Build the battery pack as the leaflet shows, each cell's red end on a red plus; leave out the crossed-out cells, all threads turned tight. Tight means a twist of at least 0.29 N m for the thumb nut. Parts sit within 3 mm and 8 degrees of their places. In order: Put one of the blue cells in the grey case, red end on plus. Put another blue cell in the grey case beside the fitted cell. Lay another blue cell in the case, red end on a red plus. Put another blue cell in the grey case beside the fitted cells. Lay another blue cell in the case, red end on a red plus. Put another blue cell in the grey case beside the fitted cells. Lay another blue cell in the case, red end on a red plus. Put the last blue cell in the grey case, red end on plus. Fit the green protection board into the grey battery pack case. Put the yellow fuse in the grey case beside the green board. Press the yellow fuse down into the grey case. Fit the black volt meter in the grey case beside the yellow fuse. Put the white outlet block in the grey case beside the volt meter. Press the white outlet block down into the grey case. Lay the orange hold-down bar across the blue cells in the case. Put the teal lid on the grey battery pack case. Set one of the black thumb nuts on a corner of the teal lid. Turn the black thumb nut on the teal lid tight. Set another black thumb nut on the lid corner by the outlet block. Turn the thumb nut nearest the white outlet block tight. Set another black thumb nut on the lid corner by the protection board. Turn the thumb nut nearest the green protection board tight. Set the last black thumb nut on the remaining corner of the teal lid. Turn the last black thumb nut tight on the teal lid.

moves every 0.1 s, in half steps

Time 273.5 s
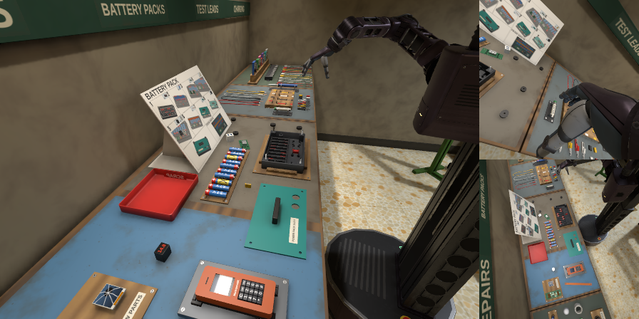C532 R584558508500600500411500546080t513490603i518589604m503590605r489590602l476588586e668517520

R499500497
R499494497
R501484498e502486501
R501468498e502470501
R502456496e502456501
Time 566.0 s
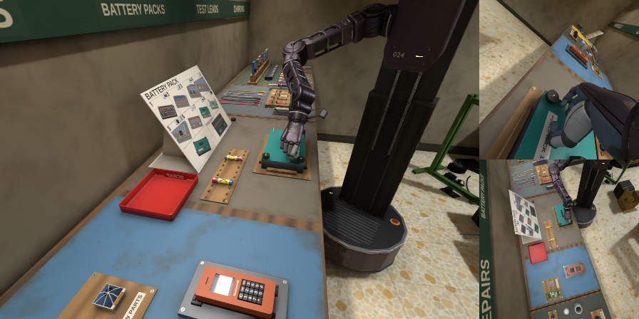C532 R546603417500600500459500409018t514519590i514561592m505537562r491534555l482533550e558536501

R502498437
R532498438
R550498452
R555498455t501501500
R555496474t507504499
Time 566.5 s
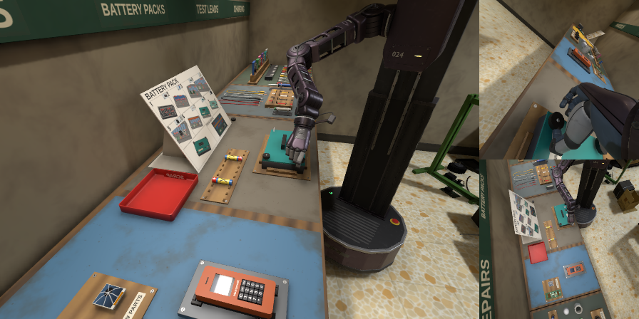C532 R551603406500600501458501409023t507513592i514560591m505537562r491534555l482533550e561539490

R544498509t509507498
R509504548t503503499
R472500558t500501500
R452498553t499500500e485480544
R446498553e485476544
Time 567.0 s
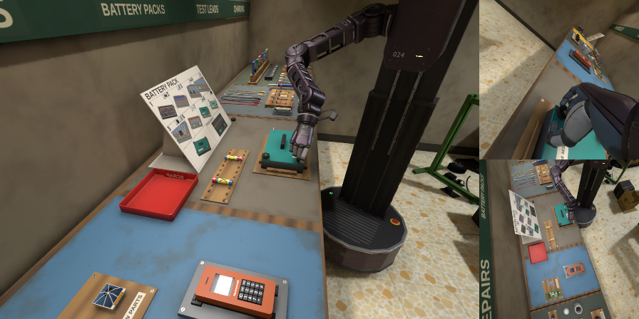C532 R552603412500600499459499409019t515519590i514566593m505537562r491534555l482533550e559538498

R452500529t499499500
R472498474i500495499
R502498437i500499500
R532500438
R550498452
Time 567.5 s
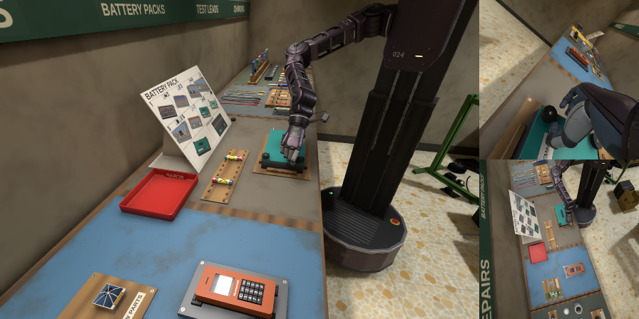C532 R547603408500600500459500409018t512518590i514560591m505537562r491534555l482533550e560537493

R555498455
R556500472t509502500
R551500509t513504498
R515502540t511506497e487494549
R474500554t502501499
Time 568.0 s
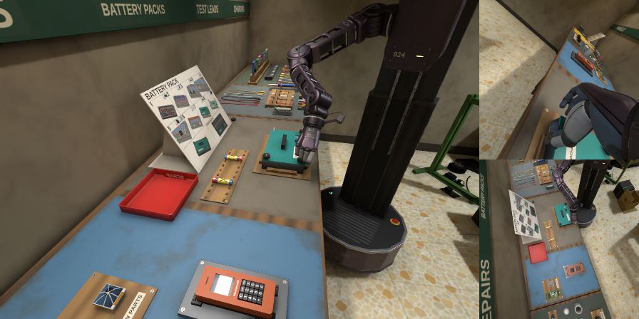C532 R557603407499600500459500409017t516519590i514560592m505537562r491534555l482533550e561539493

R450498554t499500500
R445498554t497499501
R454502530
R475498473i500496499
R502498437i500499500
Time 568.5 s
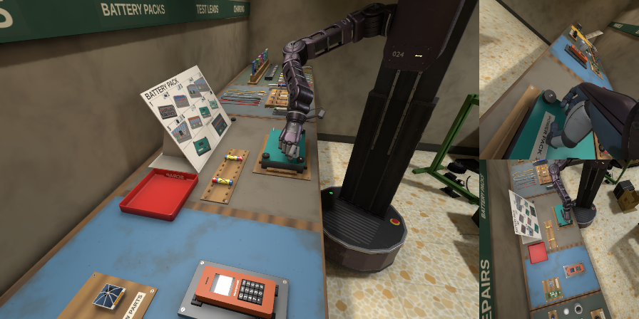C532 R545603415500600500459500409017t514519591i514560592m505537562r491534555l482533550e559536499

R532498438
R549500454
R554498456e513508460
R555500470t509502499
R543498502t513504498
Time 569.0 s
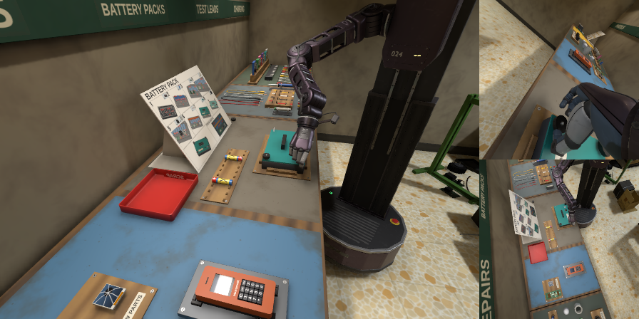C532 R554602404500600499459500409020t510515592i514560592m505537562r491534555l482533550e561538489

R495504537t507505497
R437500557t501501500
R425498541t499500501
R455496504t498499501
R501498474
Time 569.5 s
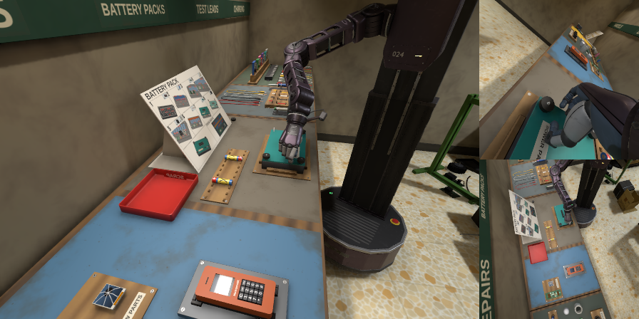C532 R545603411500600500459500409017t515519591i514560592m505537562r491534555l482533550e559536496

R535500461
R551500459e510506467
R557498455
R555500470t509501499
R545500502t513504498
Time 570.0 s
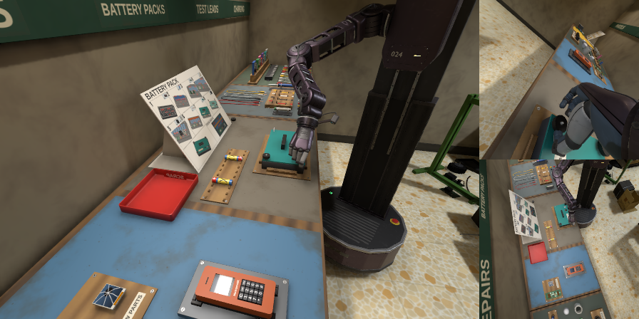C532 R554602405500600500459500409021t509515593i514560592m505537562r491534555l482533550e561538489

R495502537t509505497
R438500556t501501500
R426498539
R455498504
R501500474t499500500
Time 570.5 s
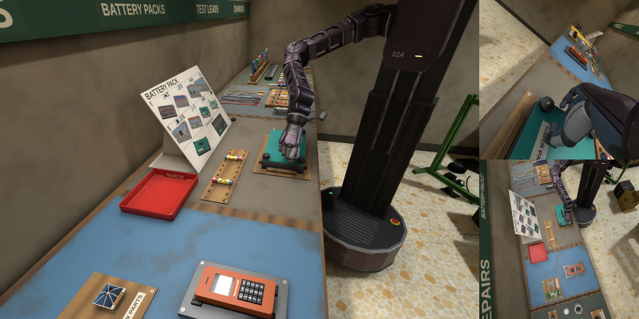C532 R545603411500600500459500409017t515519591i514560592m505537562r491534555l482533550e559536496

R537498462t499500500e508502468
R542498470
R527498484
Rt507501500
Rt509501499
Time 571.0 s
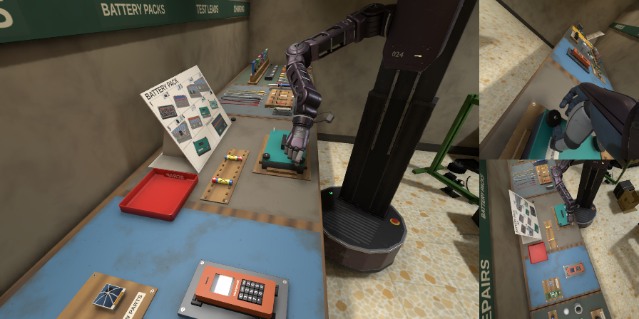C532 R549603407500600500459500409018t507517591i514560592m505537562r491534555l482533550e560537491

Rt510502499
Rt511503498
hold
R514498484t510505497
R531498465t509506497
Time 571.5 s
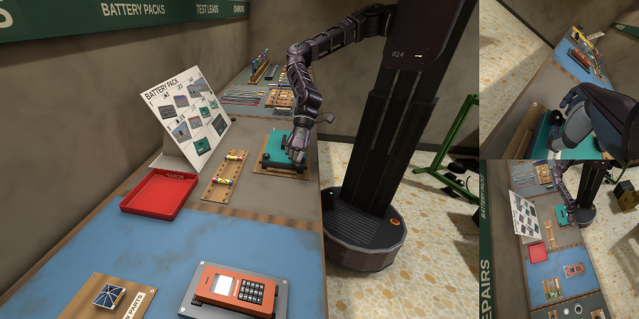C532 R550603407500600500459500409021t513515591i514560592m505537562r491534555l482533550e560537491

R539496461t508507497
R525496489t506508496
R497502536t497501500
R479500548t495498502
R477498531t495497502
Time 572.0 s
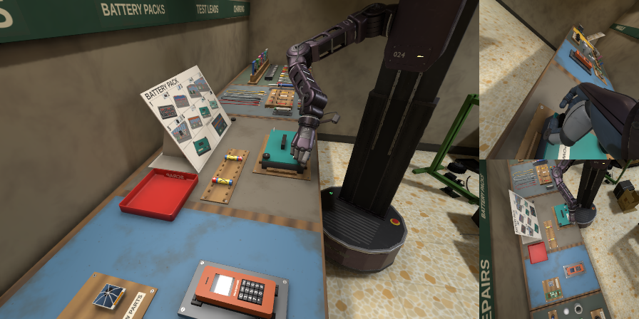C532 R553603408500600500459500409015t517520589i514560592m505537562r491534555l482533550e560538493

R489498510t497498501
R498498499
hold
hold
Rt500505500i500495500
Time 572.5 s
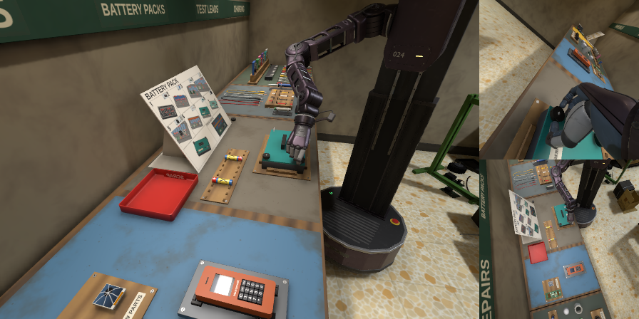C532 R551603409500600500459500409017t514519590i514560592m505537562r491534555l482533550e560537494

R505498498
Ri501495500
Rt500501500i500499499
Rt501506497i502492496m500500499r500500499l500500499
Rt502514494i503485492m500500497r500500498l501500498
Rt502519490i504480488
Rm500500497r500500498l501500498
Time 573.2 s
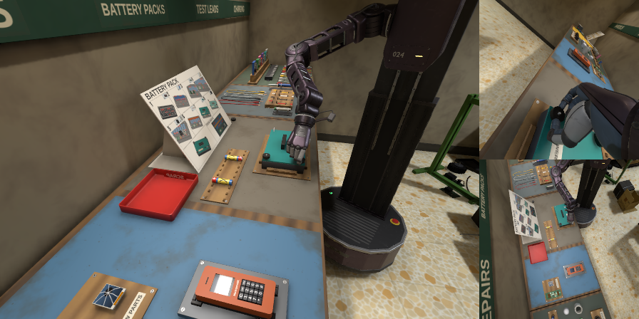C532 R551603409500600500459500409010t514523590i515555591m505537560r491534553l482533548e560537494

Rt502521490i504479488m500500497r500500498l501500498
Rr500500498
R503500499500502500500m500500497r500500498l500500498
R503500499500514500500
R503500499500526500500t503521489m500500498r500500498l500500498
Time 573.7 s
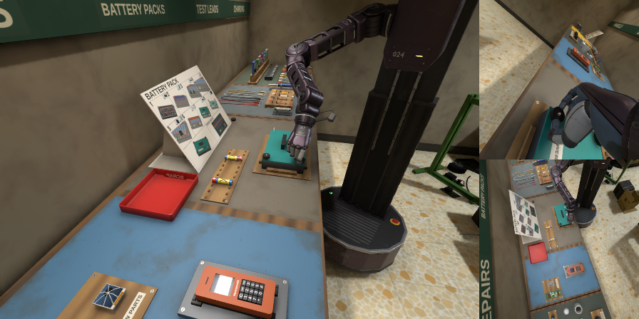C532 R551602409500600500455500411010t513523591i515555592m505537555r492534551l482533546e560538494

R503500499500530500500
R503500499500530500500t505521488m500501498r500501498l500501499
R502500501500532500500e505508489
R502500501500532500500
R502500501502532501500
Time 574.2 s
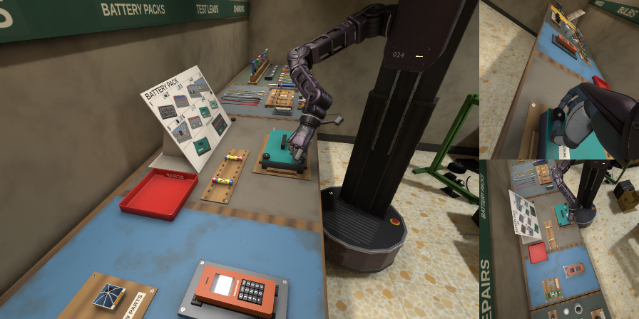C532 R551602409500600500433500426010t510523591i515555592m505538553r492535548l482534544e561541492

R504500502502532501500r500501499l500501499
R504500502500532500500
R504500502500534500500
R504500502500534500500
R502500501500532500500t509521488r500501499
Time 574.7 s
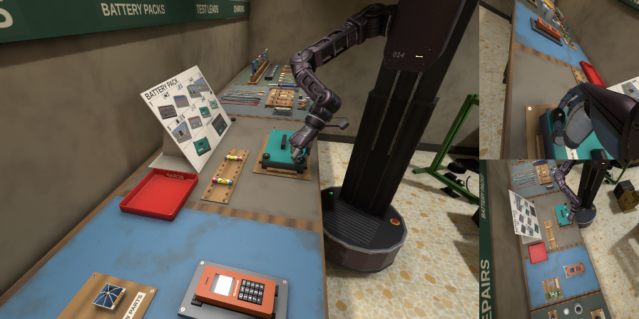C532 R551602409500600500415500448010t509523591i516555592m505538553r492535548l482535543e564544488

R504500502502532501500e511502476
R504500502502534501500
R504500502500534500500e508496473
R504500502500532500500t511521487l500501500e503490473
R502500501500520500500
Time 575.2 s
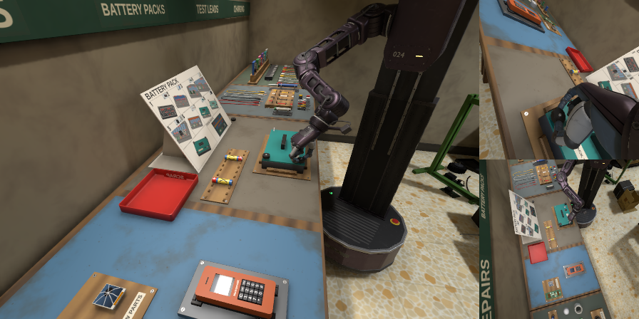C532 R551602409500600500404500473010t508524591i516555592m505538553r492536547l482535543e566543482

hold
hold
Rt510517492i502484491
Rt504506498i500494498
Rt499499500i499501500
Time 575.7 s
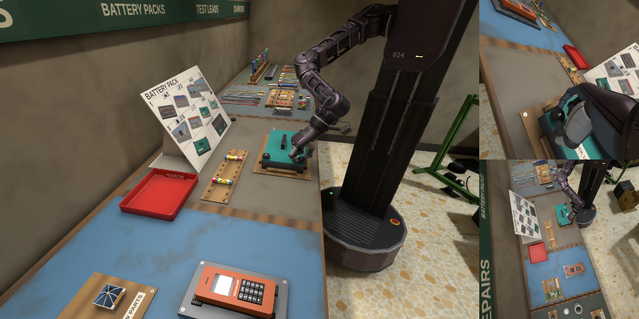C532 R551602409500600499403500476010t509523591i517555592m505538553r492536547l481535543e566543481

Rt499496500i499503500
Rt499494500i499505500
Rt502490500i498510499m500499504r500499504l501498502
Rt504494499i498507499m500500505r500499503l500499502
Rm500500505r500498505l500499503
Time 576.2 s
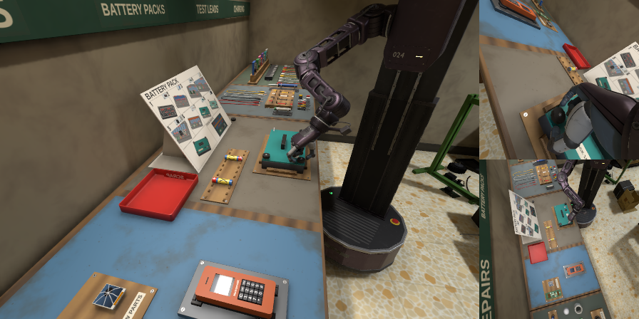C532 R551603409500600500403500477024t511514590i514565591m505537557r492535550l482534545e566543481

Rt503500500i499500500m500500505r500500503l500499502
Rm500499504r499501503l500500502e498492495
R503496499m500499503r500500502l501499503
R504494500e495486496
R504488502t501501500l501499502e493484497
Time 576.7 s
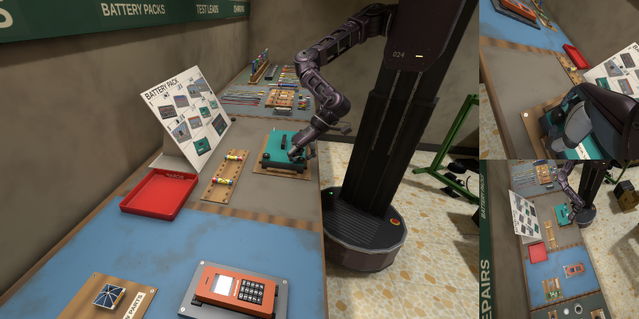C532 R552602409500600500403500477023t513514591i513564592m505536562r492535554l482533549e566541480

R501462503r500500501e481458498
R495440511l500500501e469426501
R478442545r500499501e458412530
R461460583502502501500e458432571
R448480608e464462600
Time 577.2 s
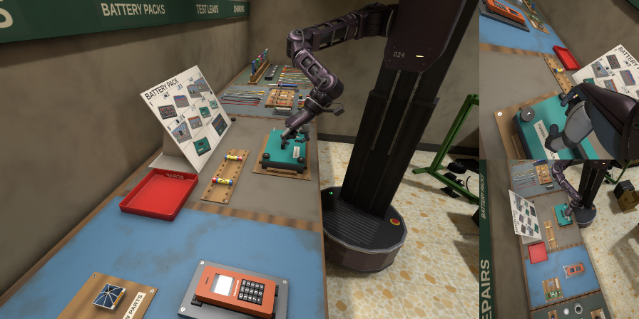C532 R546591421499600500403499477023t514515591i513564592m505536562r492534555l482533550e557525487

R444494615501502498500e474478607
R444498615501502498500e484482611
R446498612e493484609
R445498614500502500500e502486608
R444500615e509482607
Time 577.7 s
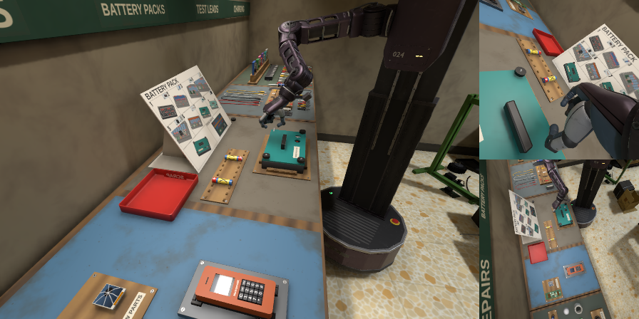C532 R530591450500600500402500479023t514515591i513564592m505536562r492534555l482533550e554520516

R443500615e516482601
R443498613502502501500e521480595
R443498613
R445498614500502500500
R443498613500502500500
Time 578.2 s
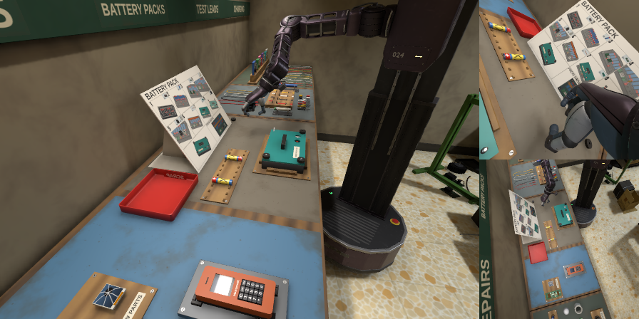C532 R515590480500600500402500480023t514515591i513564592m505536562r492534555l482533550e560516540

R443500613
R443500613
R443500613500502500500
R443504613
R448516606501502503500
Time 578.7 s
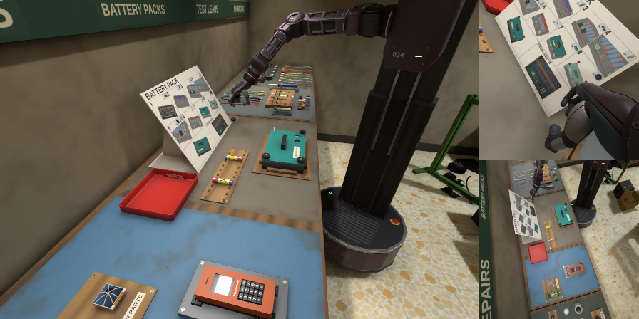C532 R500592510501600500402501481023t514515591i513564592m505536562r492534555l482533550e567513552

R459542582501502503500
R475568552
R488576523
R498564505
R503536499e487516475
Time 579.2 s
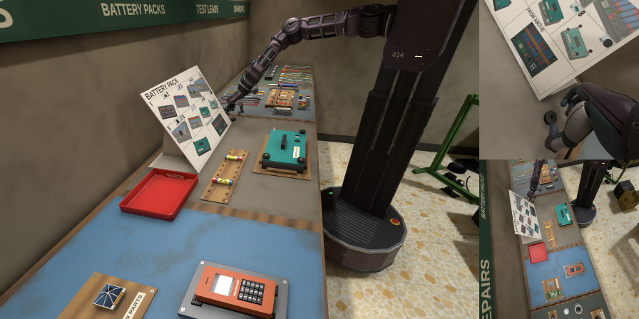C532 R495607520500600500402500482023t514515591i513564592m505536562r492534555l482533550e564519547

R503512499
hold
hold
R501508498
R498516499
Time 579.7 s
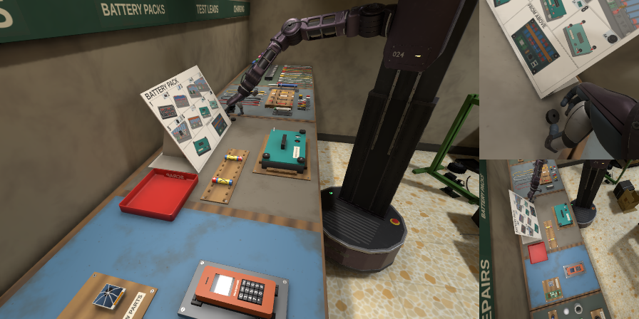C532 R495609520500600500402500482023t514515591i513564592m505536562r492534555l482533550e563519545

R498522499
R501522498
R503518499
R503512499
R503506499
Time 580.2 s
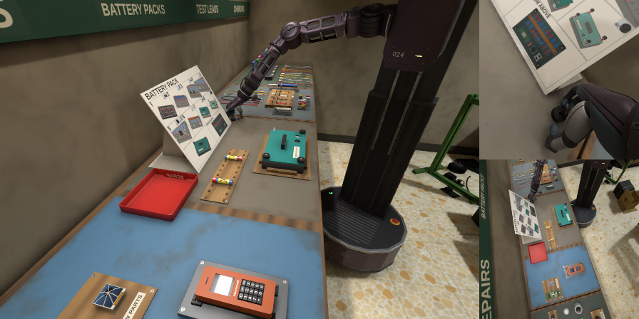C532 R494614520500600500402500482023t514515591i513564592m505536562r492534555l482533550e562523542

hold
hold
hold
Rt501511500i501488500
hold
Rt501509500i501492500
